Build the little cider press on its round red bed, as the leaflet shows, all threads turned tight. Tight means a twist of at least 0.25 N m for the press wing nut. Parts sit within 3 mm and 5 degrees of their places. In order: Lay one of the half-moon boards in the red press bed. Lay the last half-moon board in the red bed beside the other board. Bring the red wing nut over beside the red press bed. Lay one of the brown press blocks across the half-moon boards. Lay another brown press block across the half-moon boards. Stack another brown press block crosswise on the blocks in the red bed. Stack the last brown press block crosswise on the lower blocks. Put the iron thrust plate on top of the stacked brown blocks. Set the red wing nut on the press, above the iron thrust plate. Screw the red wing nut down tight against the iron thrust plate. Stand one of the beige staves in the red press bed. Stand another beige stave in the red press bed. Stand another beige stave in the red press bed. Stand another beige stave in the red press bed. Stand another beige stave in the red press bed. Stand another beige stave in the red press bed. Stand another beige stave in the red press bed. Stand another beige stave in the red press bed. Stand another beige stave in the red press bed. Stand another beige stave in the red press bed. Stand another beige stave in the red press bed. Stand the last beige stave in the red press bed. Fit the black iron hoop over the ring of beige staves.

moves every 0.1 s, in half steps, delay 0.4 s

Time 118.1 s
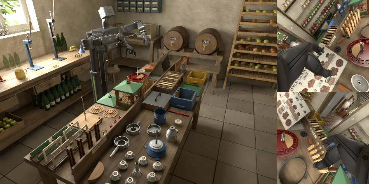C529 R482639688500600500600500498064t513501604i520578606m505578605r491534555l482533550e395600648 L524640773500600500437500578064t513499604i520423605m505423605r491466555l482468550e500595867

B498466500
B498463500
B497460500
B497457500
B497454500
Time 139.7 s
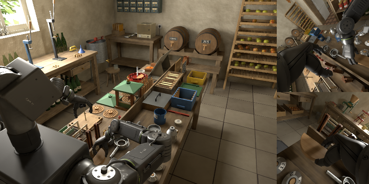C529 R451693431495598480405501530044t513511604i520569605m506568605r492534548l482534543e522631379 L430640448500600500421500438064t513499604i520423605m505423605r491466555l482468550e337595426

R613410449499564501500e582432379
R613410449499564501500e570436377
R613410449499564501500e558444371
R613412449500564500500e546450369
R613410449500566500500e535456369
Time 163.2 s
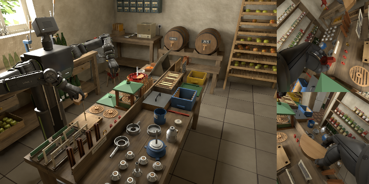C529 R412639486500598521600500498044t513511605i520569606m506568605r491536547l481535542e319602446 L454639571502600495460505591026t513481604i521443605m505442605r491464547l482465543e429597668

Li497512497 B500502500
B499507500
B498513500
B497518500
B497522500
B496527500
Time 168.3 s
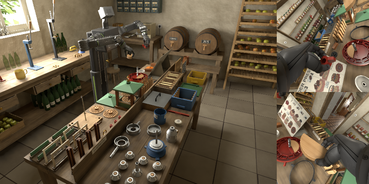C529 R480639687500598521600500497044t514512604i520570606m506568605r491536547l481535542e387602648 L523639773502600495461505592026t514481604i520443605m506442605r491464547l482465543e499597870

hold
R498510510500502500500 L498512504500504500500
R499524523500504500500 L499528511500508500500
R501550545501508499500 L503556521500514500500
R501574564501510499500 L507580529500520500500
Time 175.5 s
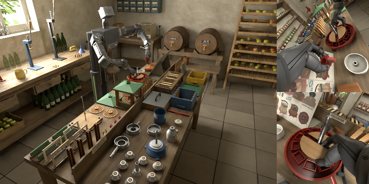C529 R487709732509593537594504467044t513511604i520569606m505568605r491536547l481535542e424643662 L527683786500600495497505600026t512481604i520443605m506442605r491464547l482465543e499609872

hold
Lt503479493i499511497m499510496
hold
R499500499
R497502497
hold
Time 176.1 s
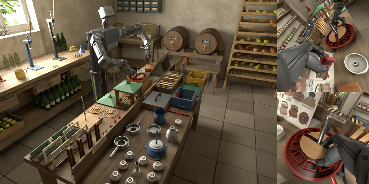C529 R487709732510592538594504467044t513511604i520569606m505568605r491536547l481535542e424644662 L527683786500600495497505600026t512481604i520443605m506442605r491464547l482465543e499609872

R497504497t502518497i499491499m500491498
Rt500506500i500497500m500497500
Rt500499500i500501500m500501500
Rt499499500i500501500
Rt499499500i500502500m500502500
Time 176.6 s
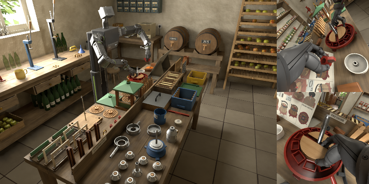C529 R487710732510592538594504467044t513511604i520569606m505568605r491536547l481535542e424644662 L527683786500600495497505600026t513481604i520443605m505442605r491464547l482465543e499609872

R497498500t499498500i500502500m500502500
Rt499493500i500506500m500506500r500499501l500500501
Rt499492500i500504500m500504500l501498502
Rt499495500i500502500m500503500r500499505l500499503
Rt500499500i500499500r500499504l501499505 Lt501479494m500509497
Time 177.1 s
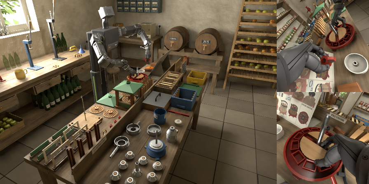C529 R487710732510592538594504467048t514509604i520571606m505569605r491536547l481535542e424644662 L527683786500600495497505600026t513481604i520443605m505442605r491464547l482465543e499609872

Rt500502500
Rr501498503
Rr501499503l500499502
R497498500r500500502l500500501 L497498497
R497492500r500500501l500500501 L494500484500502500500
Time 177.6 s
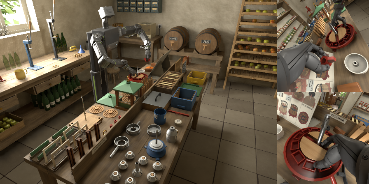C529 R487710732510592538594504467059t513503604i520575606m505574605r491534551l482533547e424644662 L527683786500600495497505600026t513481604i520443605m505442605r491464547l482465543e499609872

R496482498r500501501l500500501 L489504467
R495466491500496500500e502470485 L482508435500504500500
R494450484496490501500 L475512407499506499500
R490434468490474501500 L469516382499506499500
R488426454483458502500 L463518369499508499500e574494382
R482420438474438502500 L462520362500508500500e570498369
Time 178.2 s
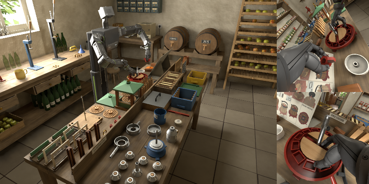C529 R487709732510592538594504467057t513504604i520574606m505574605r492533554l482533549e424644662 L526684784500600495498505600026t512481604i520443605m505442605r491464547l482465543e500609870

R480416427467424500500 L459520359500508500500e561504361
R477414421466416495500 L459520359500508500500e549512361
R476414417466412493500e457352474 L459518359499508499500
R475424412467414490500e443376479 L459518359497508500500
R472436407469420487500e429410484 L462518359499508499500
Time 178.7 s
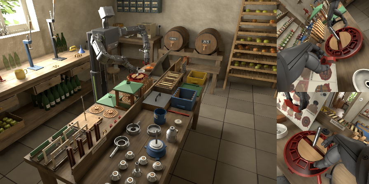C529 R486698726502595531599502485057t513504605i520574606m505574605r492534555l482533550e422630656 L522687763500600495502505600026t512481604i520443605m505442605r491464547l482465543e512609852

R471460397477438486500e413454484 L462522359499508499500
R470480389485454489500e403494485 L462522359499506499500
R469500382e397530488 L462526362497506500500
R469510385496486496500e407540493 L463534369497506500500
R472514404 L468554381497508500500
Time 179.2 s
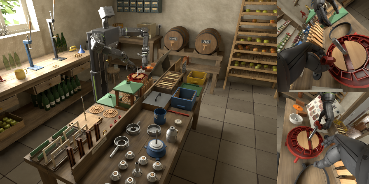C529 R481683709495600507592501540057t513504605i520574606m505574605r492534555l482533550e413605650 L515692736499600496508504600026t512481604i520443605m505442605r491464547l482465543e520612826

R478510428 L471572394499508499500
R484506458 L476588408499508499500
R493502480 L480594424
L484590444499504499500
L489580464
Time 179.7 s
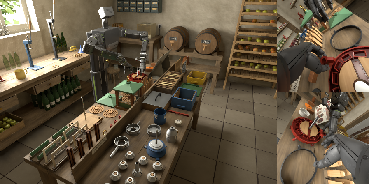C529 R476682686500600501582500557057t513504605i520574606m505574605r492534555l482533550e394608648 L508698710499600496513504599026t512481604i520443605m505442605r491464547l482465543e517619800

L494562481
L497542494
L499524501
hold
hold
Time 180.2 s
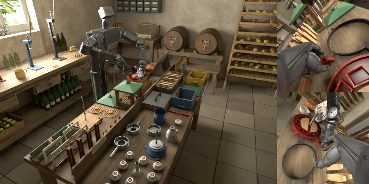C529 R474683681500600500582500557057t513504605i520574606m505574605r492534555l482533550e391609648 L504715695499600496517504598026t512481604i520443605m505442605r491464547l482465543e507636784

hold
hold
hold
hold
R500498506 L500496506
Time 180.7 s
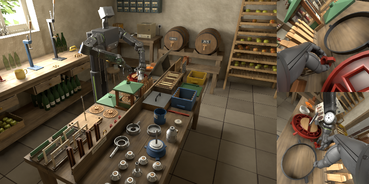C529 R474683681500600500582500557057t513504605i520574606m505574605r492534555l482533550e391609648 L504721694499600496517504598026t512481604i520443605m505442605r491464547l482465543e503642783

R500498508 L501496507
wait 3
Lt503479494i498512497
hold
hold
L497496503497500500500
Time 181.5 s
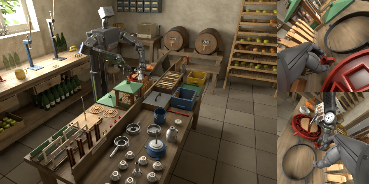C529 R474683681500600500582500557057t513504605i520574606m505574605r492534555l482533550e391609648 L504721694500600496517505598026t512481604i520443605m505442605r491464547l482465543e503642783

L497498503
L497502503496498498500
L497504503494496497500
L497504503
L498502504496498496500
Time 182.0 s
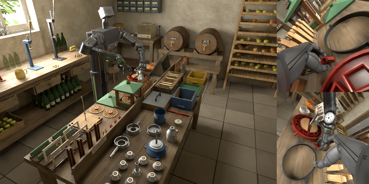C529 R474683681500600500582500557057t513504605i520574606m505574605r492534555l482533550e391609648 L504721694500600495517505598026t513481604i520443606m505442605r491464547l482465543e503642783

L497500503
hold
hold
hold
hold
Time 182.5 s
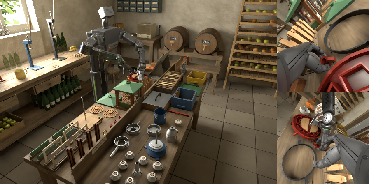C529 R474683681500600500582500557057t513504605i520574606m505574605r492534555l482533550e391609648 L504722694501600492515507599026t513481604i520443606m505442605r491464547l482465543e503642783

L498498504
Lt501484496i498509497m501507497
Lt500494499i499503499m500502499
Lt500501500i500499500m500499500
Lt500501500i500499500
Lt500502500i500498500m500499500
L498490504t500502500i500498500m500498500
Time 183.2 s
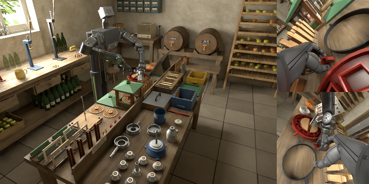C529 R474683681500600500582500557057t513504605i520574606m505574605r492534555l482533550e391609648 L504722694502600492515507599026t513481604i520443606m505442605r491464547l482465543e503642783

L498480504t500505500i500493500m500494500r500501501l500500501e509478498
L498460504t500510500i500489500m500489500r500502503
L497440503t500502500i500497500m500497500r500501505l500501503
L497418503501500501500t500504500i500496500m500496500l501502505
L498402507r500500502
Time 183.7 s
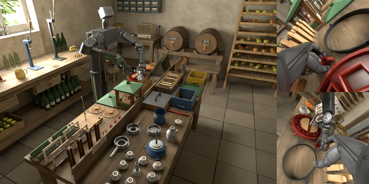C529 R474683681500600500582500557057t513504605i520574606m505574605r492534555l482533550e391609648 L504722694502600492515507599032t512484604i520440606m505439605r491464547l482465543e504642784

L505398523503500506500r500499503l500500502
L509406543503502506500l500500501
L520430576504502507500r500500502l500500501e543450574
L529454603504504507500e542462594
L536476626502502509500m501500500r500500501l500500501e537482612
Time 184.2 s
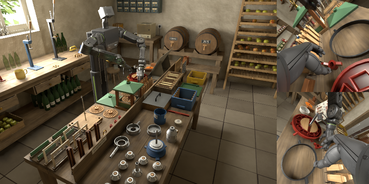C529 R474683681500600500582500557057t513504605i520574606m505574605r492534555l482533550e391609648 L504709694502600492515507599047t512491604i520431606m505431605r491466552l482467548e508631784

L538490638504502510500r500500501e529492625
L541496644504502510500l501500501
L542500645505504509500r500501501
L542500645505504509500
L542500645504504507500e492508628
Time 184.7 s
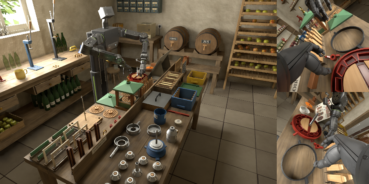C529 R474683681500600500582500557057t513504605i520574606m505574605r492534555l482533550e391609648 L509698710497600494516506599048t512491604i520431606m505430605r491465554l482467549e517621799

L542500648504502507500
L542502648504502507500
L544506647505502509500
L542512645505504509500
L542520642505504509500e464510589
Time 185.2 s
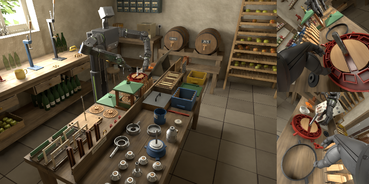C529 R474683681500600500582500557057t513504605i520574606m505574605r492534555l482533550e391609648 L518698737492600497517504598048t512491604i520431606m506430605r491466555l482467550e519622825

L542526642504502507500e465508578
L541530641504502507500e465506569
L541534641504502507500e467506559
L540534639504502507500
L540536637504502507500
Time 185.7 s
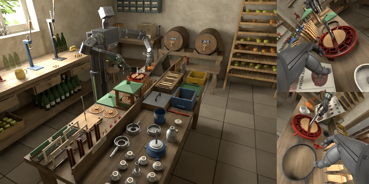C529 R474683682500600500582500557057t513504605i520574606m505574605r492534555l482533550e391609648 L526700765487599500519503598048t512491604i520431606m506430605r491466555l482467550e513624847

L535538622505502506500
L529540601504502504500
L519536569
L511530542
L503520519
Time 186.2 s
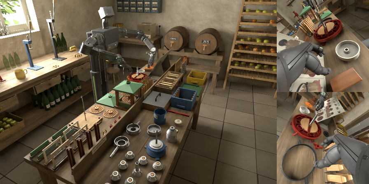C529 R474683682500600500582500557057t513504605i520574606m505574605r492534555l482533550e391609648 L534706792482598502520502598048t512491604i520431606m506430605r491466555l482467550e507625859

hold
hold
hold
hold
hold
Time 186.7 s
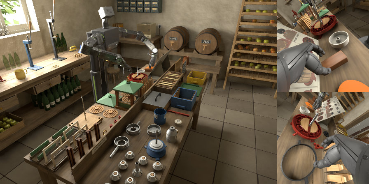C529 R474683682500600500582500557057t513504605i520574606m505574605r492534555l482533550e391609648 L537713803480598504521501598048t512491604i520431606m506430605r491466555l482467550e505628860

hold
L499498499
hold
L499500499
hold
hold
L497498500
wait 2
L497502500
L497508500501500501500
L497516500
L497524500t500497500i500502500m500503500
L499528501t500495500i500504500m500505500
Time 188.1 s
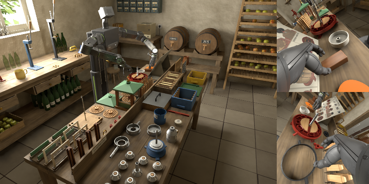C529 R474683682500600500582500557057t513504605i520574606m505574605r492534555l482533550e391609648 L537713803480598504521500598048t512491604i520431606m506430605r491466555l482467550e505629860

L497530500t500495500i500505500m500505500
L497524500t500495500i500505500m500505500
L497518500t500496500i500506500m500505500
Lt500496500i500506500m500505500
Lt500496500i500507500m500505500
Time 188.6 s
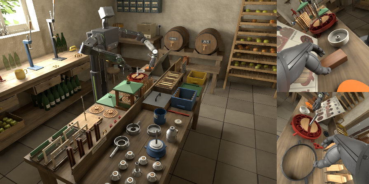C529 R474683682500600500582500557057t513504605i520574606m505574605r492534555l482533550e391609648 L537716803479598504521500598044t512489604i520432606m506433605r491466555l482467550e505631858

L499502501i500503499m500502499
Lt501487498i499506498m499505498r500500498l500500499
Lt502479495i499510497m499508497l500500498
Lt502477494i499511497m499510497r500500497
Lt502477494i499513497m500511497l501500498
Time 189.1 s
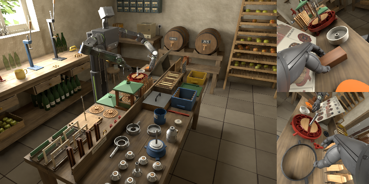C529 R474683682500600500582500557057t513504605i520574606m505574605r492534555l482533550e391609648 L537720803479598504521500598033t512485605i520440606m506440606r491466555l482467550e506633857

Lr500500498l501500498
Lr500500498
Lr500500498l500500498
hold
Lr500500498l500500498
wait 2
L499492501r500499498l500499499e504490499
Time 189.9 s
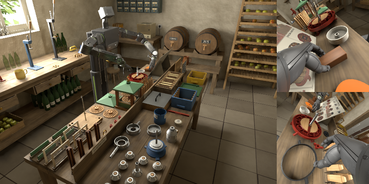C529 R474683682500600500582500557057t513504605i520574606m505574605r492534555l482533550e391609648 L537720803479598504521500598031t513484604i520441605m506440605r492467550l482467545e506633857

L497482500500502500500
L495464494
L488446484500504500500
L479426462500506500500
L469412439500508500500
L459408419500512500500
L452414403500514500500e518466484
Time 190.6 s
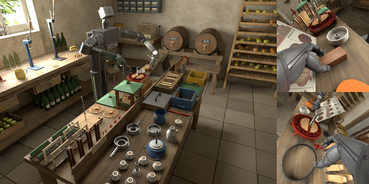C529 R474683682500600500582500557057t513504605i520574606m505574605r492534555l482533550e391609648 L537718803480598505521500598031t512484604i520441605m506440605r492466548l482466543e506631857

L445434388500514500500e527478462
L441454378499514501500e534490442
L437474371499514501500e538502425
L435486365499516501500e538510411
L432494365500516500500e536514403
